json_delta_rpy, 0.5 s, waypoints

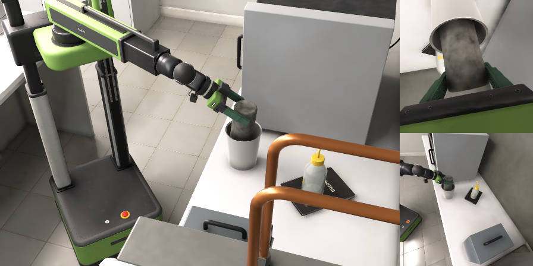R 784 396 1222, 47 67 -58, -82 58 0, 78. Camera 1933 -333 2310, -68 33 -65, 45 89 -3

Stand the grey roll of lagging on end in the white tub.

{"arm": {"position": {"x": 0.0, "y": 0.0, "z": -50.0}, "rotation": {"roll": 0.8, "pitch": -0.5, "yaw": 0.0}, "grip": 0.45}}
